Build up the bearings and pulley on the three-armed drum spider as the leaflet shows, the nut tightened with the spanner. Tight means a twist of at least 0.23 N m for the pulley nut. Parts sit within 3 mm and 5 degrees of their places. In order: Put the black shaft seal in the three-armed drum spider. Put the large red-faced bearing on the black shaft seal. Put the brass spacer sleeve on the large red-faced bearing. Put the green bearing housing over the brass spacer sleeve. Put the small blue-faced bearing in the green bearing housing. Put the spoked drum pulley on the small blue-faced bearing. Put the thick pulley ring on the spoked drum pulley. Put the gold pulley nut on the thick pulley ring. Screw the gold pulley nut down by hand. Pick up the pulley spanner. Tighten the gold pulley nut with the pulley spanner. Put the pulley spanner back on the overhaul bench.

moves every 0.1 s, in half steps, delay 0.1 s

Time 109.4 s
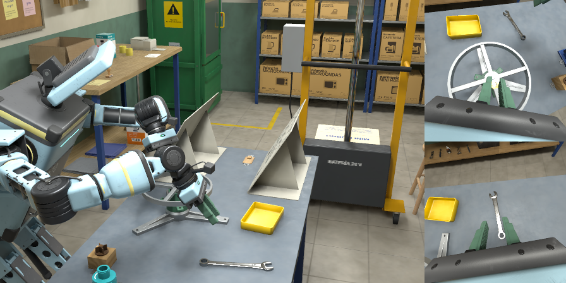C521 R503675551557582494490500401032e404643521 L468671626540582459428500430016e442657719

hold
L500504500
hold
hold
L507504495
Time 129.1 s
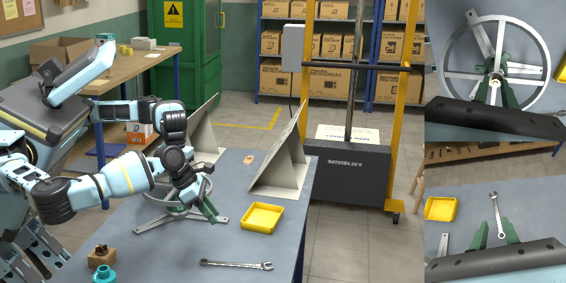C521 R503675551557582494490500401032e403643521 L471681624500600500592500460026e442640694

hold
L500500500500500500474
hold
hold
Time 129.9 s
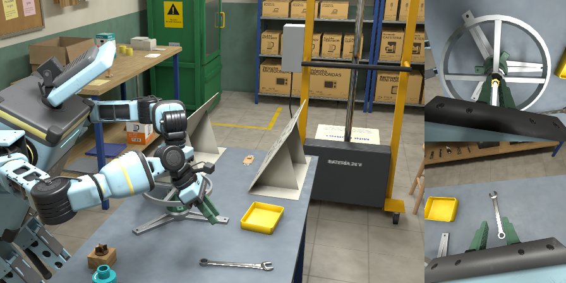C521 R503675551557582494490500401032e403643521 L471681624500600500585500447016e442640694

L500500500500608500500
L500500500500610500500
L500500500500610500500
L500500500500610500500
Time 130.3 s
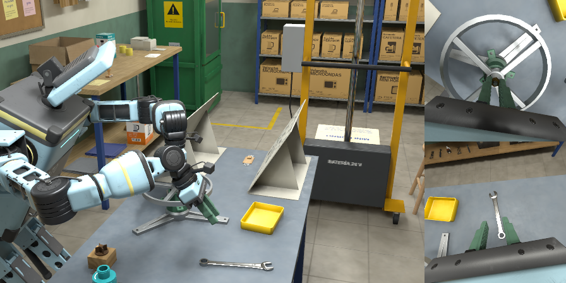C521 R503675551557582494490500401032e403643521 L471681624500600500520500402016e442640694

L500500500500610500500
L500500500500610500500
L500500500500610500500
L500500500500612500500
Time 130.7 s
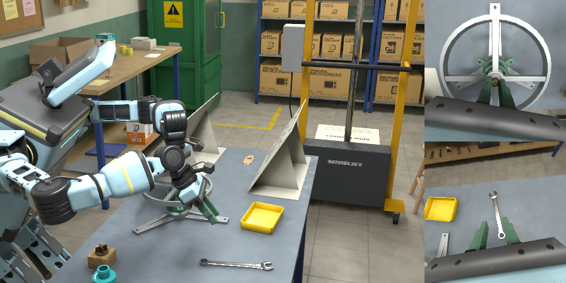C521 R503675551557582494490500401032e403643521 L471681624500600500441500419016e442640694

L500500500500612500500
L500500500500610500500
L500500500500610500500
L500500500500610500500
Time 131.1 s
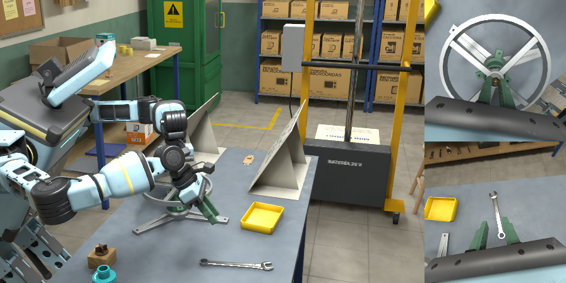C521 R503675551557582494490500401032e403643521 L471681624500600500401500489016e442640694

L500500500500610498500
L498500500500610498500
L498500500500612500500
L498500500500612500500
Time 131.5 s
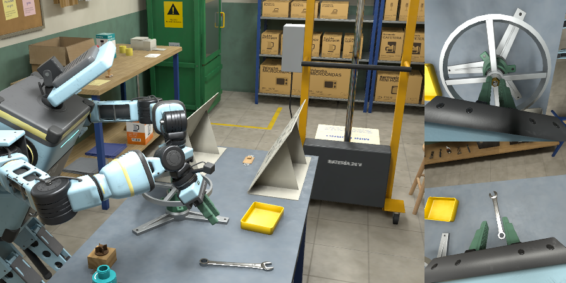C521 R503675551557582494490500401032e403643521 L471681624500600500425500566016e442640694

L498500500500610500500
L498500500500610500500
L498500500500610500500
L498500500500610500500
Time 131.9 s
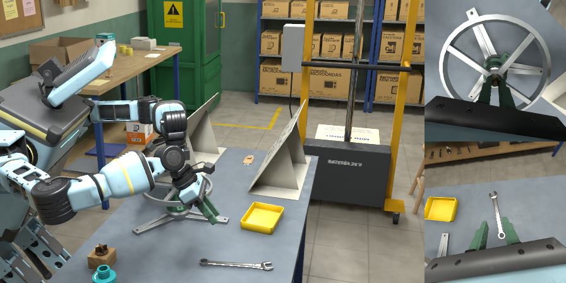C521 R503675551557582494490500401032e403643521 L471681624500600500498500600016e442640694

L498500500500612500500
L498500500500602500500
L498500500500584500500
L498500500500556500500
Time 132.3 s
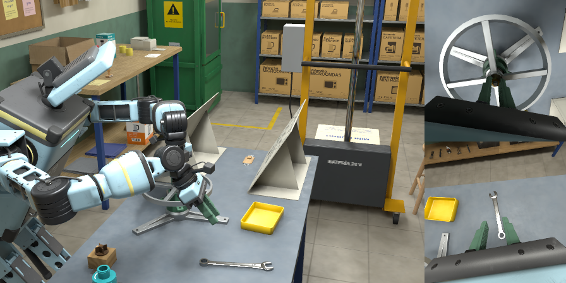C521 R503675551557582494490500401032e403643521 L471681624500600500569500573016e442640694

L498500500500524500500
hold
hold
L498500500500500498510
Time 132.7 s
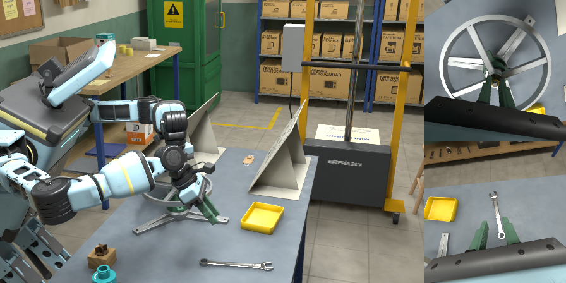C521 R503675551557582494490500401032e403643521 L471681624500600500581500559016e442640694

hold
L500500500
hold
L502500500500492500500
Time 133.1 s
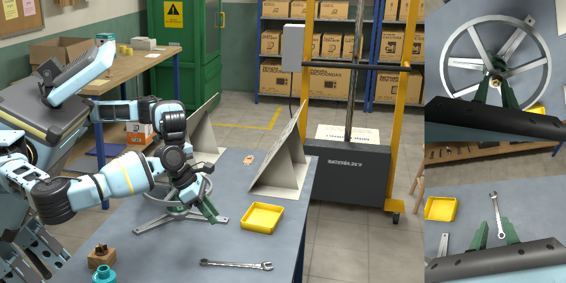C521 R503675551557582494490500401032e403643521 L471681624500600500581500559026e442640694

L500500500500456500500
L500500500500418500500
L500500500500400500500
L500500500500396502500
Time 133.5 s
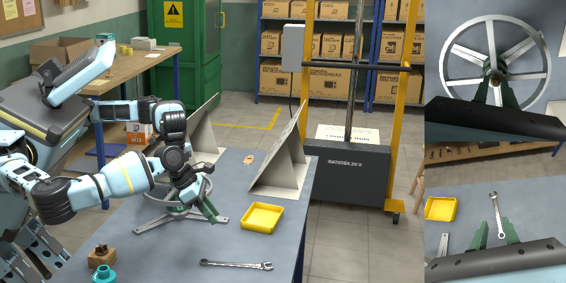C521 R503675551557582494490500401032e403643521 L471681624500600500550500587026e442640694

L500500500498394500500
L500500500500394500500
L500500500500396500500
L500500500500396500500
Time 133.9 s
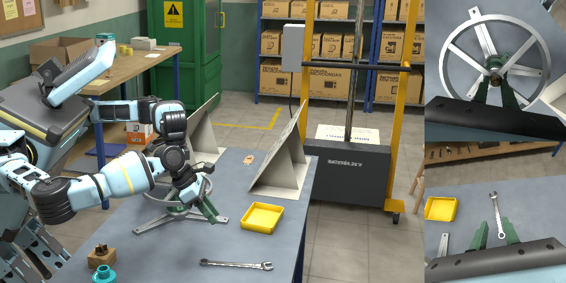C521 R503675551557582494490500401032e403643521 L471681624500600500473500596026e442640694

L500500500498396500500
L500500500498396500500
L500500500500396500500
L500500500500394500500
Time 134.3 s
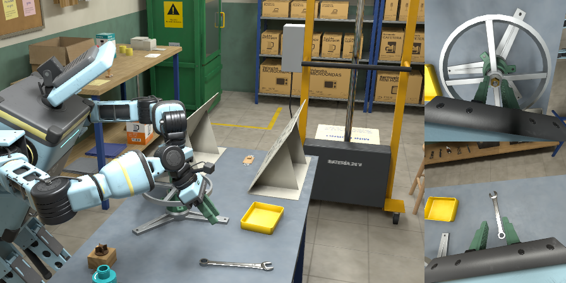C521 R503675551557582494490500401032e403643521 L471681624500600500413500550026e442640694

L500500500500394500500
L500500500500396500500
L500500500500396500500
L500500500500396500500
